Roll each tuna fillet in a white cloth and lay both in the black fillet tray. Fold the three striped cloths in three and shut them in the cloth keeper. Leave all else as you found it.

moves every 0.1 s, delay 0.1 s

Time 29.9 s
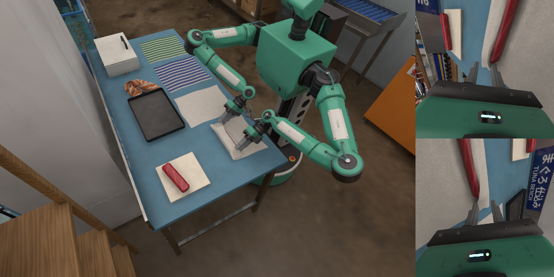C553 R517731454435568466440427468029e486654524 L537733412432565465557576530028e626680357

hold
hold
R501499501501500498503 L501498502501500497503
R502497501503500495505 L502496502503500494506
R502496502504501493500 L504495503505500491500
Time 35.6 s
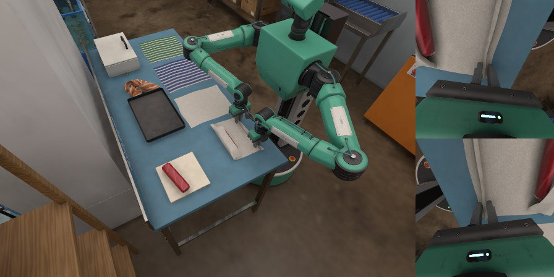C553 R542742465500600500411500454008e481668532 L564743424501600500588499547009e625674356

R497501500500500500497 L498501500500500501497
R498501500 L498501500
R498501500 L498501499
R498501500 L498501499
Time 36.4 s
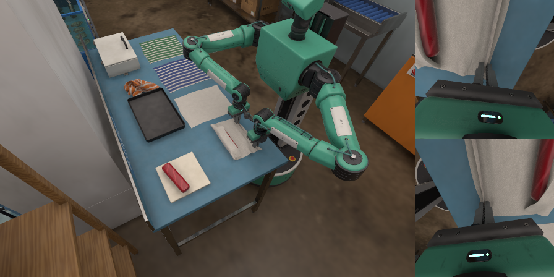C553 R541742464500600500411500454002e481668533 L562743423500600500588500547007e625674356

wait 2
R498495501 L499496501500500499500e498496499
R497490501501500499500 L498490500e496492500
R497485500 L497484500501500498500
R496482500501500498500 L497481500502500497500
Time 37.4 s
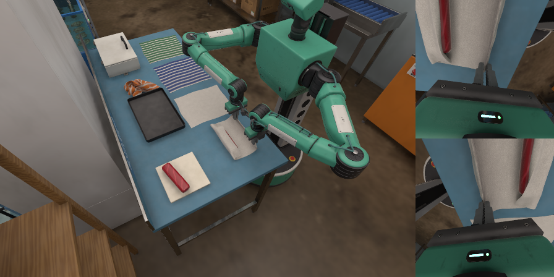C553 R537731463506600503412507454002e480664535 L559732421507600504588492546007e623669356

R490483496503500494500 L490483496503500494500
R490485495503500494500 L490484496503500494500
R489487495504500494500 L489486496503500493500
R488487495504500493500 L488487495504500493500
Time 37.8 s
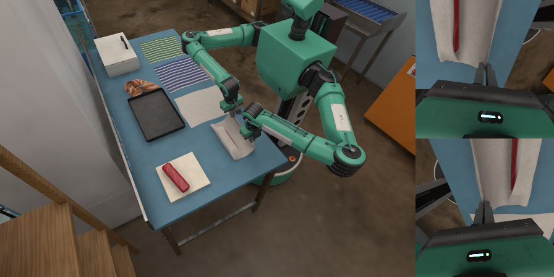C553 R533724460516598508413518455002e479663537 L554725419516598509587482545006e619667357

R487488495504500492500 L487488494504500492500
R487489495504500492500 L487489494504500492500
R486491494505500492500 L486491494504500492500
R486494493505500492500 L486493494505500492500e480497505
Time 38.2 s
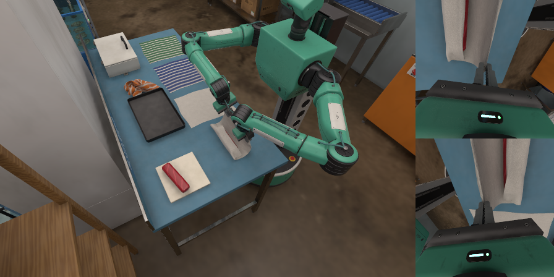C553 R527719458527595514416531456002e479664537 L548721416527595515584469544006e612666358

R485498493505500491500 L485497493505500491500
R485500493505500491500 L485500493504500491500
R485502493505500491500 L485502493505500491500
R485503493505500491500 L485503493505500491500
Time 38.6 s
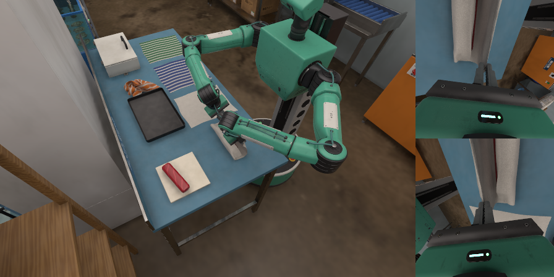C553 R520719454540589521421545459002e480668535 L542720413540589521579455541006e604666360

R485505494505500490500 L485505494505500490500
R486505494504500491500 L486505495505501490500
R488506495504500491500 L488506495505501491500
R490506495505500491500 L489506495504500492500
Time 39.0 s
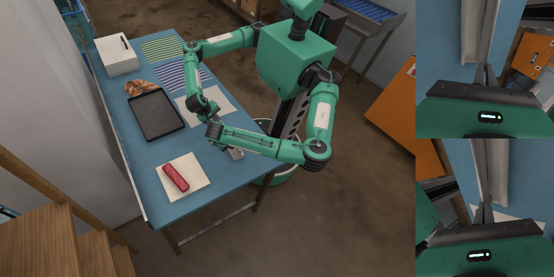C553 R513721451553581527428559463002e482673530 L535722410553580528571440537006e595669363

R490508496505500492500 L490507496504500492500
R491509497504500492500e508505483 L491509497504500492500e476481513
R491510497504500493500e508500484 L492510498504500492500e475476512
R493509498504500494500e509503484 L492507497503500494500e477490513
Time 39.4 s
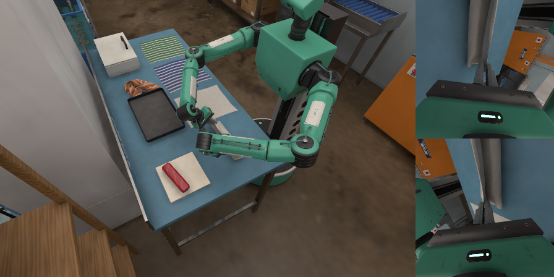C553 R509725449563571532437571467002e485677524 L531726408563571533563429533006e586668367

R494510498504500494500e509509484 L494510498503500494500e479506510
R494510498503500493500e510509484 L494510497503500494500e482510511
R495511499503500494500e510507484 L495511498503500494500e482511511
R496510499503500495500e511506484 L495510500503500495500e483508511
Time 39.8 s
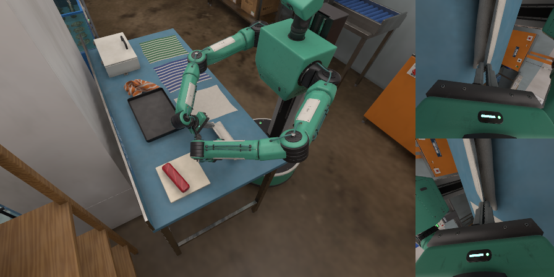C553 R506730447570562536445578471002e488679518 L528731406569562536555422529006e578667372

R496507499502500497500 L497508500502500496500e485505510
R498504500501500498500 L498504500e487501508
L499502501500500499500
hold
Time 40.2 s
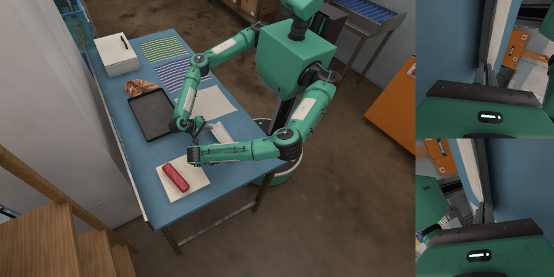C553 R504733446573558537449582474002e491681514 L526734405572558538551418527006e573668375

L501499501
hold
hold
hold
R500499501500500499510 L501499501500500500506
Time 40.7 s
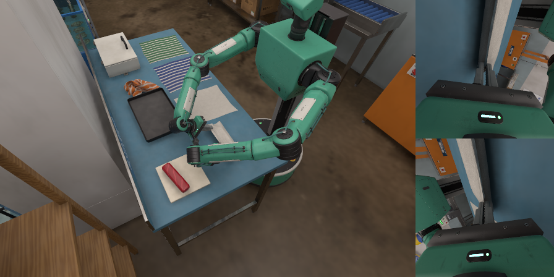C553 R505733447572558538448582474002e491681514 L526734405573557538551418527006e573668376

hold
L500499501
hold
R500500502500500501512 L500499502500500500512
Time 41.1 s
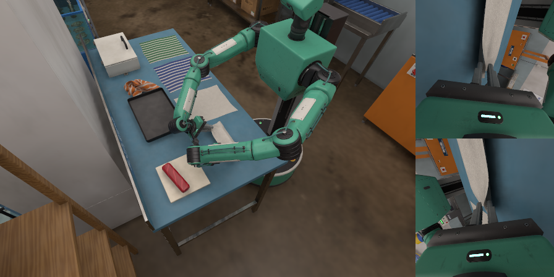C553 R504733446573557538449582474012e491682513 L526734405573557538551418527012e573668376

hold
R500499501
hold
R500499501499500500504 L499499500500500501504
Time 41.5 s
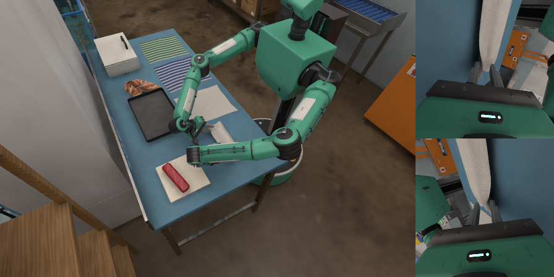C553 R504733446572558538449582474024e491682513 L526734405573557538551418527024e573669376

R497499500498500502500 L498499499499500502500
R493499498498500504504 L495499498497500504503
R491498496497500506500 L493499497496500506500
R489499495496500508504 L491498496496500508504
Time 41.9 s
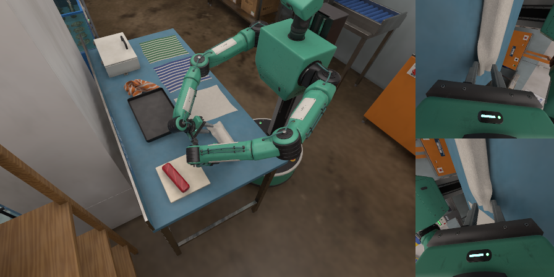C553 R502733446571560537446580472032e491681513 L525734405571560537553420528031e573668376

R488499495495500509500 L490498495495500509500
R489499496494500510504 L489498494494500510505
R492498497494500510500 L489498494494500510500
R496497498495500510507 L491497494495500509504e500491500
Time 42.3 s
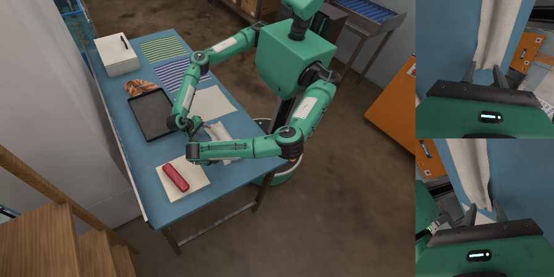C553 R497733443562571532437570467040e491676513 L520734402562571532563430533040e574665375

R500497499495500509500 L492497494495500509500
R503495499495500509506 L493495492495500509505
R505493498495500509500 L494493491495500509500
R509493497495500509506 L494493489495500510504
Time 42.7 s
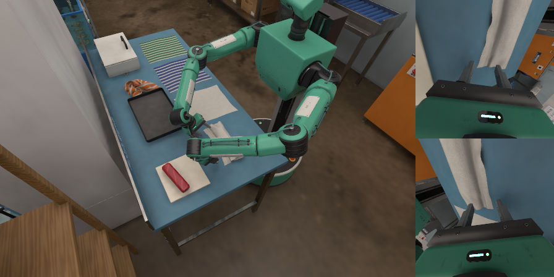C553 R497732442551582527427558463053e488671517 L516733399552581527572442538049e577661373

R511492497495500509500 L494492488495500510500
R513491496494500509506 L495490487495500509505
R513490495494500509500 L496490486495500509500
R514490496495500509507 L496490486495500510505
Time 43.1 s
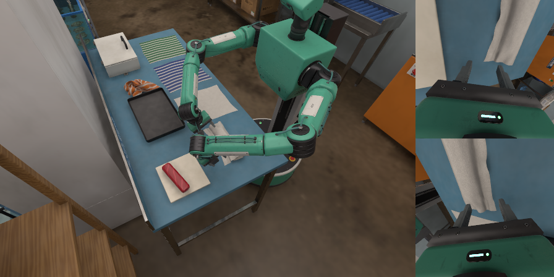C553 R501729439539590520420544459065e486665521 L513730393540589521579455541058e581657371

R515490495495500509500 L496490486495500510500e512491495
R516492495495500509506 L497490487495499509504e509492496
R516493495495500509500 L496491488495499508500e509493497
R515494495496500508507e504486497 L496492489495500508505
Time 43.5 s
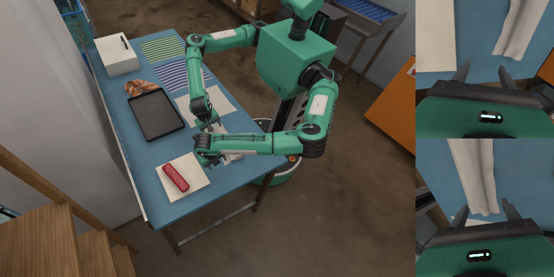C553 R507725437526596514415529456078e486658522 L511726386526595514585470544067e588653368

R513495495496500507500e505487494 L496492490495500507500
R513497496496500507500 L496493492496500507500
R513500497496500506500 L496495493497501507500
R514501496496500506500 L496494494496503507500
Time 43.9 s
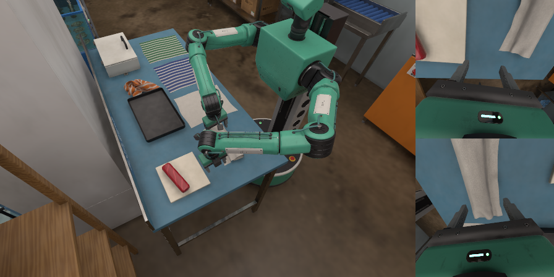C553 R513723434515599508413517454085e488652520 L509724382515598508587483546072e592651366

R514501496496500507500 L496495495496503507500
R514501496496500506504 L496495495497503507500
R513502497497500505500 L497496496497504506500
R511502498498500504500 L497497497497504504500
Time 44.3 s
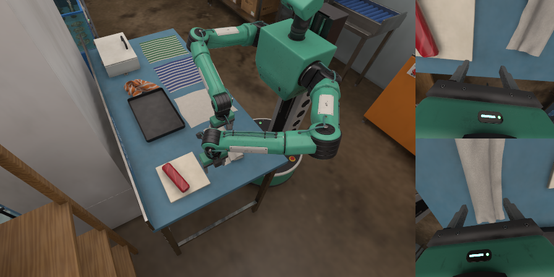C553 R519724432505600502411506454088e490649518 L507722379505600503590494542072e596650365

R508501499498500503500 L498497498498503503500
R504500500499500502500 L499498499
R502499501
hold
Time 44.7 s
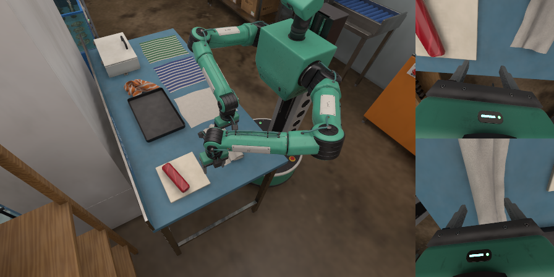C553 R522725431500600500411500454089e491647516 L506721377500600500592500538072e597650364

hold
R500503501
R501508501500500500497
R502512501
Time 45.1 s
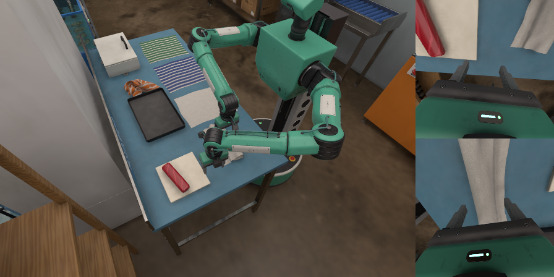C553 R522726431500600500411500454089e491648515 L506721377500600500592499538072e597650364

R502515501
R502517501
R502518502
R501517502
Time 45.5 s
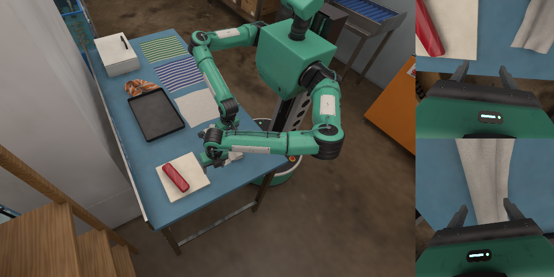C553 R523733430500600500411500454086e491651514 L506721377501600500592499538072e597650364

R501515501499500500496
R501511501
R501507501
hold
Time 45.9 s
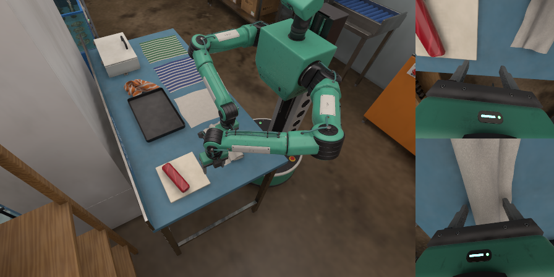C553 R523740430500600500411500454082e491655513 L506721377501600500592499538072e597650364

R501500501
hold
hold
R500499501500500500497
hold
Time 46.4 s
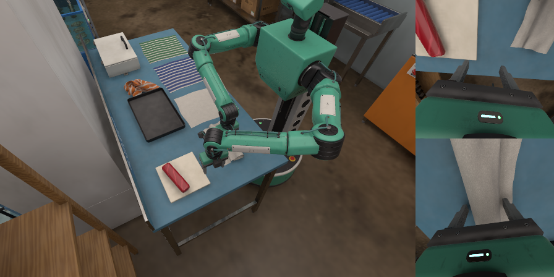C553 R523740430500600500411500454082e491656513 L506721377501600500592499538072e597650364

R501499502500500500497
hold
R500499501500500500497
hold
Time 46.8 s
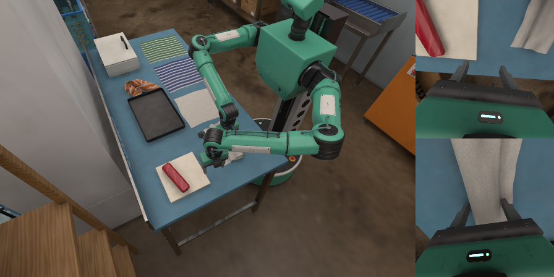C553 R523740431500600500411500454074e491656513 L506721377501600500592499538072e597650364

R500499501500500500497
hold
R501499501500500500497
hold
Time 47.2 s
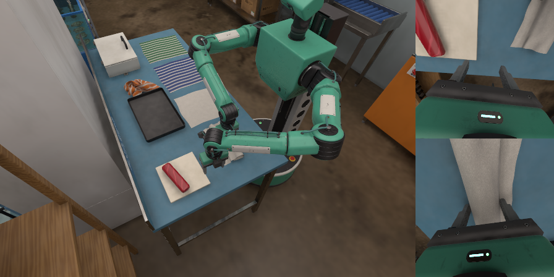C553 R523740430500600500411500454068e491656513 L506721377501600500592499538072e597650364

R501499501500500500497
hold
R500499502499500500497
hold
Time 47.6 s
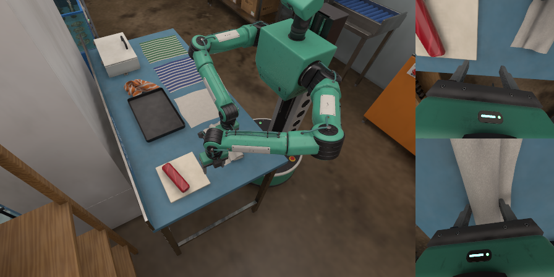C553 R524740430500600500411500454062e491656513 L506721377501600500592499538072e597650364

R500499501500500500497
hold
R501499501500500500497
hold
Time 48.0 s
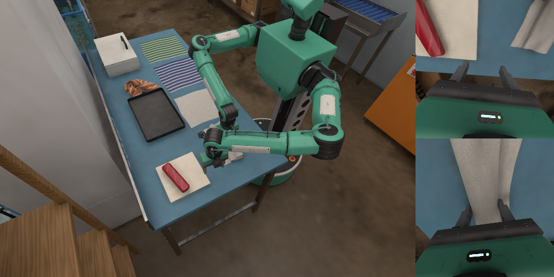C553 R523740430500600500411500454056e491656513 L506721377501600500592499538072e597650364

R500499501500500500497
R500499501
R501499501500500500497
hold
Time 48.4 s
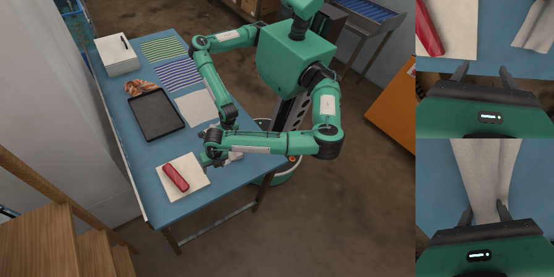C553 R523740430500600500411500454050e491656513 L506721377501600500592499538072e597650364

R500499501500500501497
hold
hold
hold
R500494502
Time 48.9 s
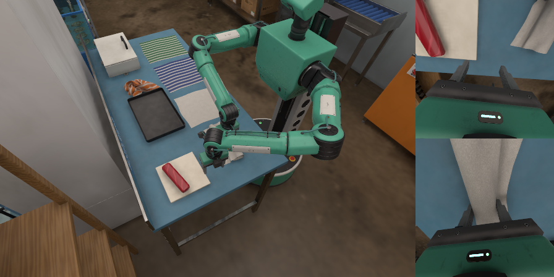C553 R523740430500600500411500454050e492656513 L506721377501600500592499538072e597650364

R499490502
R499485503
R498482504
R497480504 L500498502
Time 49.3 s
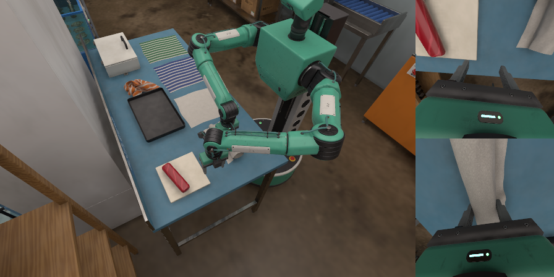C553 R523736431500600500411500454050e491654514 L506721377501600500592499538072e597650364

R497480504
R496481505
R495484506
R492486507 L500499501
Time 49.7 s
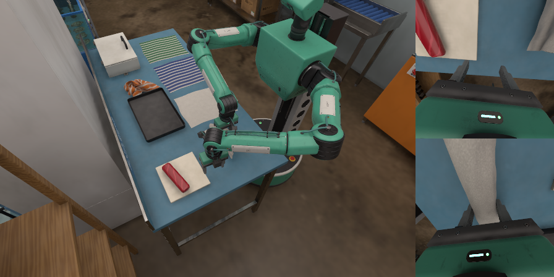C553 R521728433500600500411500454050e490650517 L506721377501600500592499538072e597650364

R488487508
R483488512e493494515
R478489515e492494518 L500498501
R472489517e490496522
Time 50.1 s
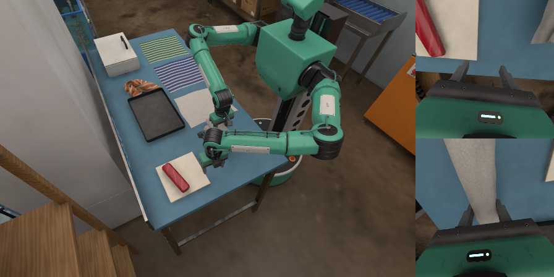C553 R515724436500600500411500454050e488647522 L506721377501600500592499538072e597650364

R467489519e489498525 L500499501
R464489520e489498527 L500499501
R463490521e490499527 L500499501
R461490522e491499527
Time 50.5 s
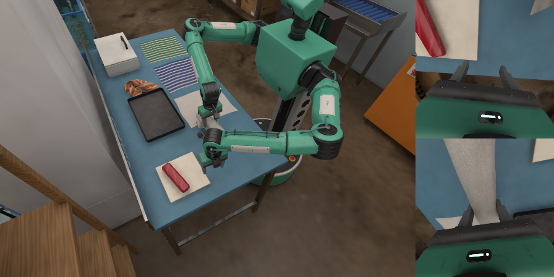C553 R500719444500600500411500454050e484645533 L505721377501600500592499538072e597650364

R460491523 L499499501
R460493522 L498499501
R461494521 L496499501
R463495520 L493499500500501500500
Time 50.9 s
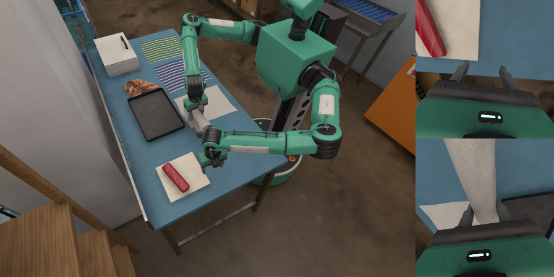C553 R483717454500600500411500454050e480644544 L505721377501600500592499538072e596650365

R465496519 L490500500
R466498518 L487500501500501501500
R466499518 L485500501500501501500
R465500518 L483501501500502500500
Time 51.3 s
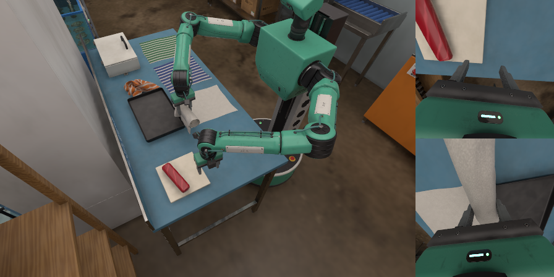C553 R468716462500600500411500454050e478646553 L499722377500600500593500537072e592651366

R464500518 L481501501e477502511
R463500518 L480502500499502500500e476502512
R463500518 L479501500499503501500e476505512
R463500517 L478502500e474506514
